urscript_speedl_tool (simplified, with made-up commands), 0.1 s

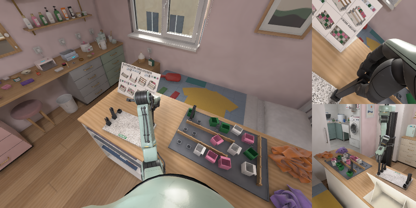R -30 641 548, 2 100 -1, 37 0 93, 15, tips 20 39 148, 30 73 150, 8 72 150, -13 52 68. Base. Camera 844, 0 73 68, 100 0 0

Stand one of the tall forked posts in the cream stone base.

speedl(in_tool([0.004, -0.001, 0.027, 0.00, 0.00, 0.00]), a=5)
rq_move(254)
set_thumb([0.000, 0.000, 0.000])
set_index([0.000, 0.000, 0.000])
set_middle([0.000, 0.000, 0.000])
set_ring([0.000, 0.000, 0.000])
set_base([0.000, 0.000, 0.00])
